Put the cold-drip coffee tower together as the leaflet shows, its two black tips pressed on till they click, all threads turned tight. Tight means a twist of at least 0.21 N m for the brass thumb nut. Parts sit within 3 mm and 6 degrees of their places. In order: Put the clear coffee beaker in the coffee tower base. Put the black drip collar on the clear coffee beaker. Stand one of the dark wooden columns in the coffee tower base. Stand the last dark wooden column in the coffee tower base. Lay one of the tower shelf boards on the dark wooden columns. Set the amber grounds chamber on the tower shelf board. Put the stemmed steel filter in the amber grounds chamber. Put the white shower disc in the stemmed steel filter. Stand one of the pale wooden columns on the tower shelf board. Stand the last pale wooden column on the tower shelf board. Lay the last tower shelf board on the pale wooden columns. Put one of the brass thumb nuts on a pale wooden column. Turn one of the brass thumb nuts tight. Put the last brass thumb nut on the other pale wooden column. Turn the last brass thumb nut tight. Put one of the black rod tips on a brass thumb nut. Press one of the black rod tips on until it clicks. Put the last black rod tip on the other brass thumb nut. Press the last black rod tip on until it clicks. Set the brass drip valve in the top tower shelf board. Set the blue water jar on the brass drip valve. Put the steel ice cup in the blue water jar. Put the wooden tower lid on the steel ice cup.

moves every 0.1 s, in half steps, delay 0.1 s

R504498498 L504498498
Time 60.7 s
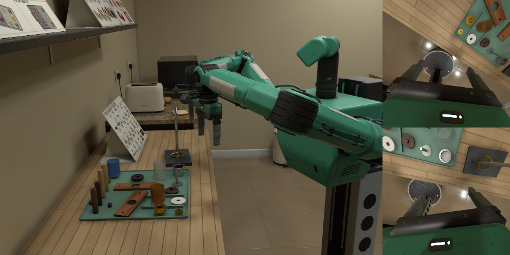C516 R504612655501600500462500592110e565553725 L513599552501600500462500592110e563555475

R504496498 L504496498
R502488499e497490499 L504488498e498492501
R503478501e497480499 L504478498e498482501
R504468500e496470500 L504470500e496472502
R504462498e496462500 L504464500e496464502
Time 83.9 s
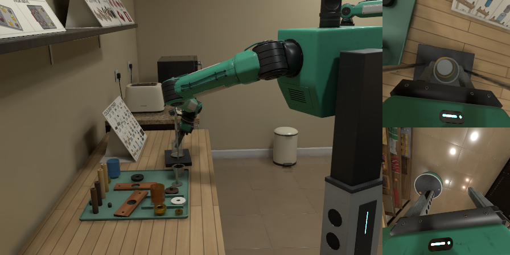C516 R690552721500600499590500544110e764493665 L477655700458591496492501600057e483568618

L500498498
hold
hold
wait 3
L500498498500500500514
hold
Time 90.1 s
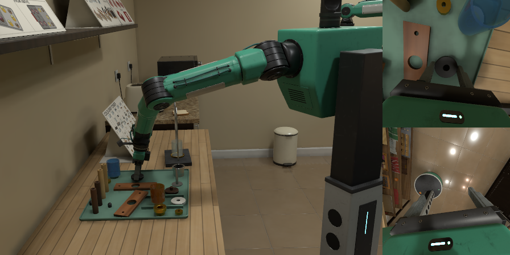C516 R690552721500600499590500544110e764493665 L436668638483599499501501600056e471559568

L509448512e495476497
L522434527500498498500
L533424541
L541416554498498500500
L547408562
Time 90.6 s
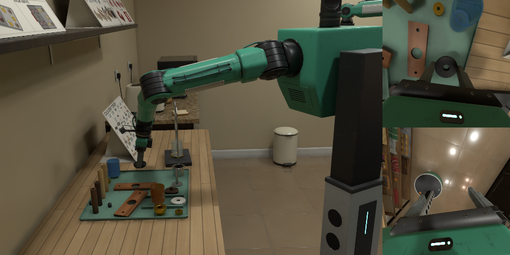C516 R690552721500600499590500544110e764493665 L440654644484599499500501600056e470553566

L550404566500498500500
L550404566500496500500
L550404566e495478547
L550406566500498500500
L550406566500496500500
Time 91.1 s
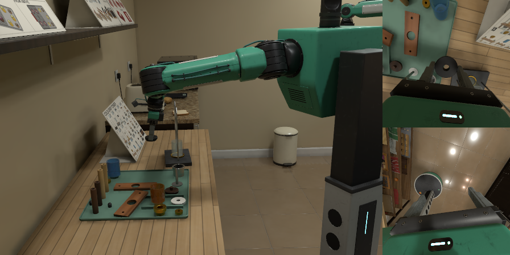C516 R690552721500600499590500544110e764493665 L452628662483599498498501600056e469548574

L550406566500496500500
L550404566
L549406564500498500500
L549412562502496500500e509476566
L546424558e511474567
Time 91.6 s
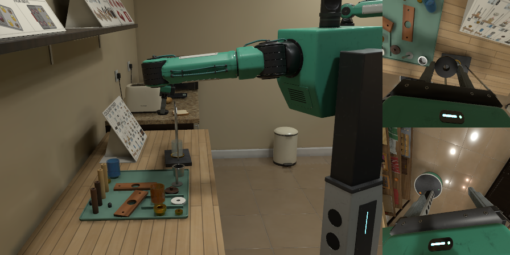C516 R690552721500600499590500544110e764493665 L465602681483599498495501600056e469543589

L541444554500498500500e513478567
L535466547
L528492538500498500500
L524518531
L518548522
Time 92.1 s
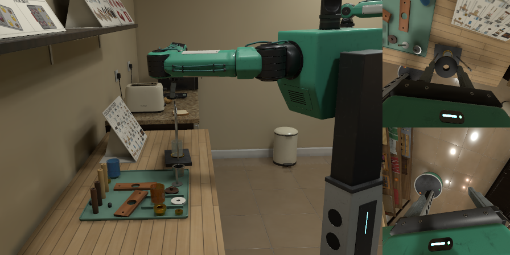C516 R690552722500600499590500544110e764494665 L476590696483599497493501600056e472539605

L512572515
L506594507502498500500
L500608502e509540512
L500606498
L499596496
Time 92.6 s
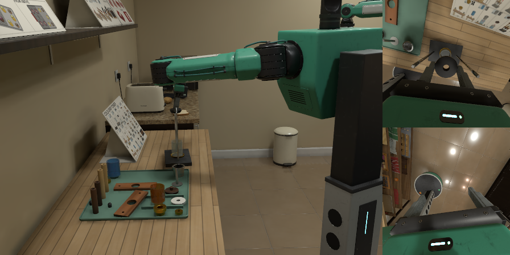C516 R690552721500600499590500544110e764494665 L479612700483599497492501600056e474548610

L501586496
L501576498
L501572498
L500566498500498500500
L500550498e511520512
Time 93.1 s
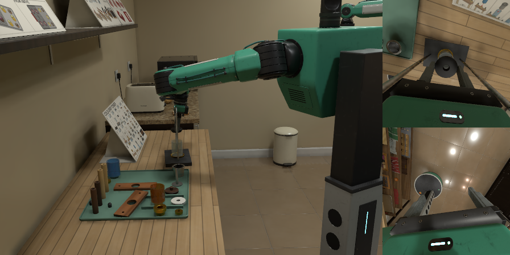C516 R690552721500600499590500544110e764493665 L479636700483599498492501600056e477558611

L500534498e507508513
L500516498e504504509
Le503506505
hold
hold
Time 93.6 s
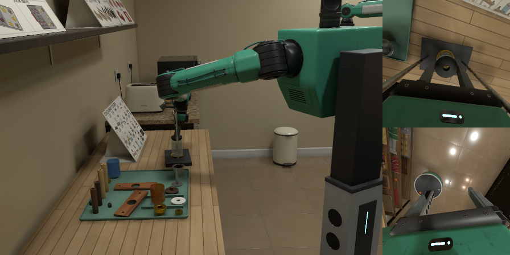C516 R690552721500600499590500544110e764493665 L479644700483599498491501600056e479561613

hold
hold
Le500488508
L501498498e498468517
Le499456521
Le500450525
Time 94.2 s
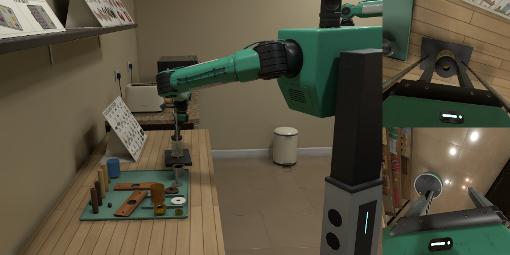C516 R690552721500600499590500544110e764493665 L479644700483599497491501600056e478558614

Le503450528
Le506450531
Le508452531
Le512452532
L501496498500502500500e515452533
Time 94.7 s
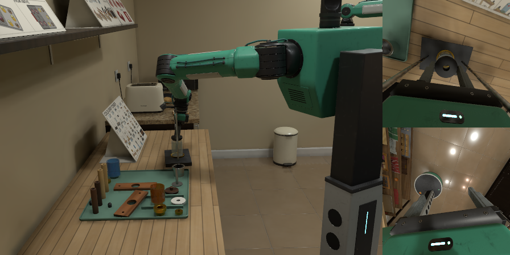C516 R690552721500600499590500544110e764494665 L479644700483599497491501600056e478544620

Le517454535
Re497498505 L501500498e519460534
Le517468527
hold
hold
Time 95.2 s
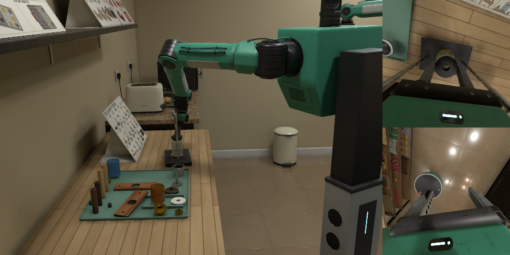C516 R690552721500600499590500544110e764493665 L479644700483599498491501600056e482532628

hold
hold
hold
L499502496
L499506496e497518495
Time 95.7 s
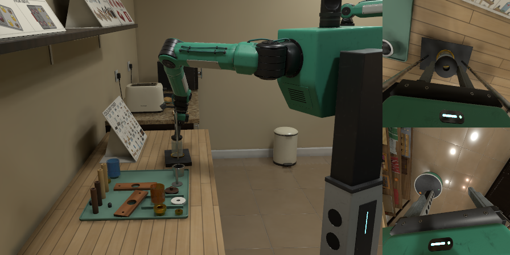C516 R690552721500600499590500544110e764493665 L479644700483599497491501600056e482531628

L499508496e497522497
L499508496e497520497
L499508496e499520496
L499508496e497524495
Re497500505 L500508498e499522496
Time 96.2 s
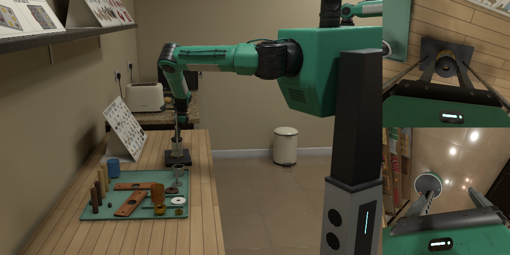C516 R690551721500600499590500544110e764493665 L479647700483599497491501600056e481536626

L500508498e499522496
hold
hold
L500498498
hold
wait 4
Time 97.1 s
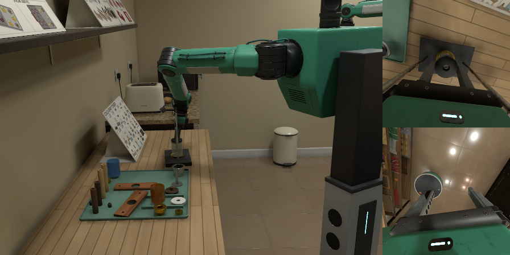C516 R690552721500600499590500544110e764493665 L478648700483599497491501600056e481539625

L501498498500500500515
hold
hold
hold
L501494498
L512484497e496508493
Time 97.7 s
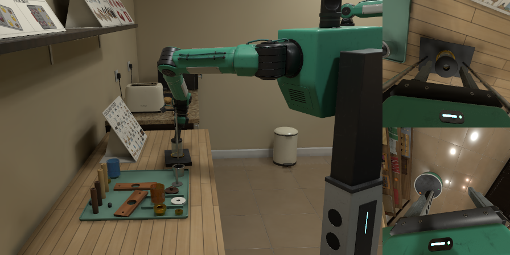C516 R690552721500600499590500544110e764493665 L478648700483599497491501600071e481539625

L522468498e493504487
L532450496500498500500e493486487
L541432490500498502461e493464489
L545414474499496504500e491446482
L543404458500494506500e489436472
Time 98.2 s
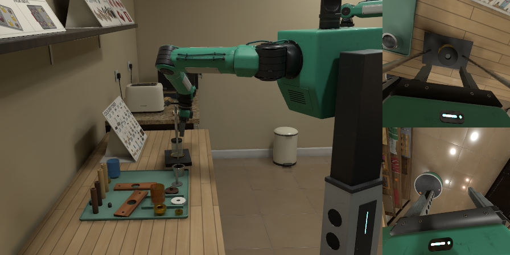C516 R690552721500600499590500544110e764493665 L485638699483598497491501600068e479535622

L535404442500492508500
L523404430499490511500
R499496496 L513412422496490509500
L501426417496490509500e484462438
L488446414498490509500e482478428
